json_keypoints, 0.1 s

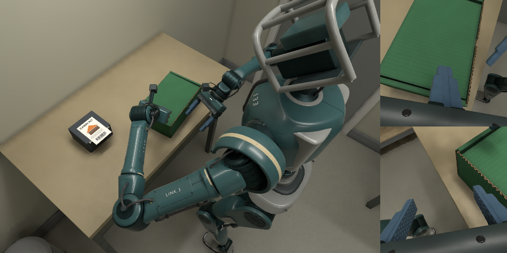R 326 27 102, 23 71 -67, 95 -30 0, 85. L 444 88 135, 20 -69 -70, -97 -22 -6, 0. Base. Camera -5 572 973, 31 -48 -82, -80 -60 5
{"right": {"points": [298.2, -58.3, 181.7, 275.5, 42.8, 101.6, 375.6, 10.8, 101.9]}, "left": {"points": [420.1, 170.1, 218.9, 434.3, 85.5, 134.3, 453.8, 89.9, 135.6]}, "base": [0.0, 0.0, 0.000]}

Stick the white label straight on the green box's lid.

{"right": {"points": [321.3, -77.4, 215.7, 314.5, 17.5, 135.7, 377.1, -0.2, 135.8]}, "left": {"points": [429.5, 215.6, 227.6, 433.6, 127.0, 142.0, 487.7, 136.5, 153.1]}}
